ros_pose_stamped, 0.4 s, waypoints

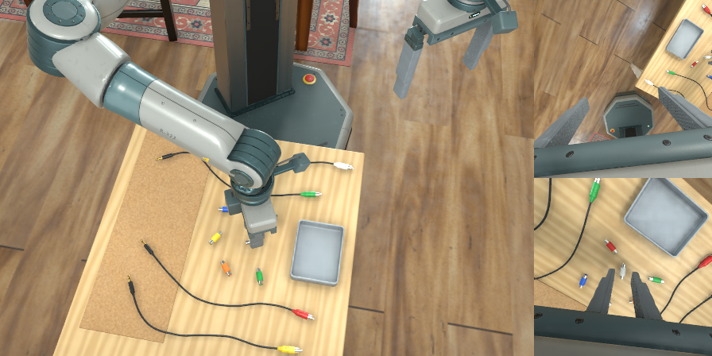R 644 -370 44, 0 0 -100, 98 -19 0, 31. L 628 -24 297, 0 0 -100, 0 -100 0, 128. Camera 1063 -562 1026, -45 23 -86, 45 89 1
right_pose: {position: {x: 0.6445, y: -0.3699, z: 0.0443}, orientation: {x: -0.771, y: -0.637, z: 0.001, w: 0.001}}
right_gripper: {position: 0.0305}
left_pose: {position: {x: 0.6281, y: -0.0244, z: 0.2966}, orientation: {x: -1.000, y: 0.000, z: 0.001, w: 0.001}}
left_gripper: {position: 0.1280}

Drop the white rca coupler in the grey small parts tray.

right_pose: {position: {x: 0.6441, y: -0.3695, z: 0.0335}, orientation: {x: -0.771, y: -0.637, z: 0.000, w: 0.000}}
left_pose: {position: {x: 0.6280, y: -0.0241, z: 0.2967}, orientation: {x: -1.000, y: 0.000, z: 0.000, w: 0.001}}
